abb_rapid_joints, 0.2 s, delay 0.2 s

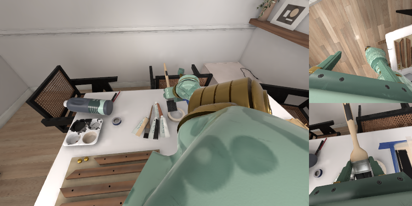R joints -29 22 48 138 53 -95 61, 272 -552 920, 48 -47 -74, -73 -68 -3, 50. L joints 7 135 0 104 163 -94 38, 385 432 1182, 0 0 -100, 0 -100 0, 110. Torso joints 325. Base. Head -62 45. Camera 109 -71 1363, 33 -62 -71, -88 -47 0
T_ROB_R: MoveAbsJ [-28.7,21.5,48.4,138.0,52.8,-95.2,60.7], vmax, fine, tool0;
T_ROB_R: g_MoveTo 50.1;
T_ROB_L: MoveAbsJ [6.6,135.4,-0.4,104.2,162.7,-94.2,38.1], vmax, fine, tool0;
T_ROB_L: g_MoveTo 110.0;
Set_torso [325.0];
Set_base [0.0,0.0,0.0];
Set_head [-61.7,45.4];

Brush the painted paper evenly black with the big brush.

T_ROB_R: MoveAbsJ [-41.9,11.6,61.4,137.2,59.1,-83.5,48.5], vmax, fine, tool0;
T_ROB_R: g_MoveTo 40.3;
